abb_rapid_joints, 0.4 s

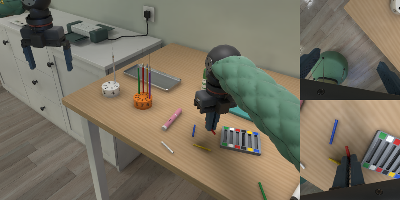R joints -39 95 43 108 95 -92 -3, 624 -639 857, 0 1 -100, 40 -92 -1, 5. L joints 102 15 -84 96 -78 98 -98, 705 -137 990, 0 0 -100, 0 -100 0, 110. Torso joints 461. Camera 40 -518 1338, 82 9 -56, 10 -99 0
T_ROB_R: MoveAbsJ [-39.2,94.8,43.2,107.6,94.9,-91.8,-2.7], vmax, fine, tool0;
T_ROB_R: g_MoveTo 4.9;
T_ROB_L: MoveAbsJ [102.3,15.4,-84.0,95.5,-77.5,97.8,-98.3], vmax, fine, tool0;
T_ROB_L: g_MoveTo 110.0;
Set_torso [460.8];

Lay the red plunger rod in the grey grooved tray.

T_ROB_R: MoveAbsJ [-37.6,93.0,41.2,100.3,92.8,-92.6,18.8], vmax, fine, tool0;
T_ROB_R: g_MoveTo 0.0;
T_ROB_L: MoveAbsJ [102.3,15.5,-84.0,95.6,-77.5,97.8,-98.4], vmax, fine, tool0;
